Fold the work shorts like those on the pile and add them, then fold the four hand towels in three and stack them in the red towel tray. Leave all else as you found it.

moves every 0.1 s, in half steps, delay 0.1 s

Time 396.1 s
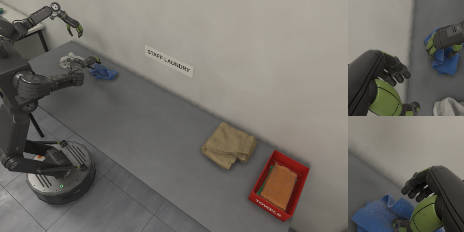C548 R358798643526587542545450575044t515517624i521576625m504577625r487577621l472578609e359743535 L324746665500600500401500513043t515482624i521424626m504424625r487424622l472422609e246718624

R508510509e465506510
R503504503e477502507
hold
hold
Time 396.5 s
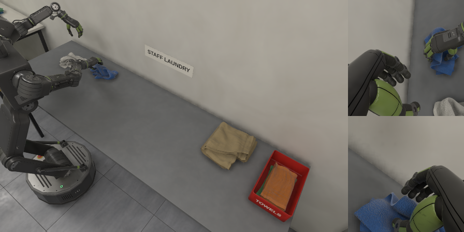C548 R360800645526587543544450575044t515517624i521576625m504577625r487577621l472578609e355744536 L324746665500600500401500513043t515482624i521424626m504424625r487424622l472422609e246718624

hold
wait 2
Rt500505500i500495500m500496500r500495500l500495500
hold
Rt500505500m500496500l500495500
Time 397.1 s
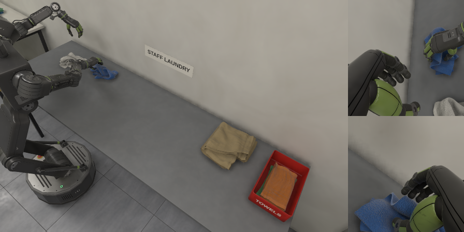C548 R360800645526587543544450574037t515521624i521572625m504574625r487573621l472574609e355744536 L324746665500600500401500513043t515482624i521424626m504424625r487424622l472422609e246718624

Rt500504500i500495500m500496500r500495500l500495500
Rt500504500m500496500l500495500
Ri500495500m500496500r500496500l500495500
Rt500504500i500495500m500496500r500496500l501495500
